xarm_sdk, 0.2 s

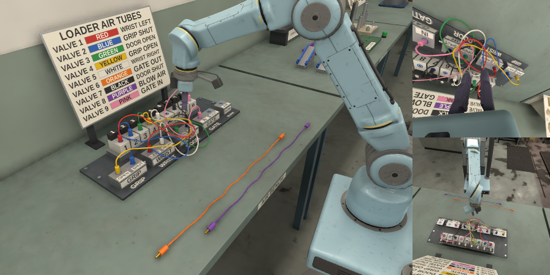R 620 71 1037, 10 5 -99, -51 86 0, 19. Base. Camera 160 735 1472, 42 -71 -57, -87 -49 -3
arm.set_servo_cartesian([620.2, 70.9, 1036.8, -179.9, 6.3, -149.1])
arm.set_gripper_position(221)
base.move(0.0, 0.0, 0.0)

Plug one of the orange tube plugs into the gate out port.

arm.set_servo_cartesian([592.0, 49.1, 1028.9, -179.7, -0.8, -143.1])
base.move(0.0, -0.1, 0.0)
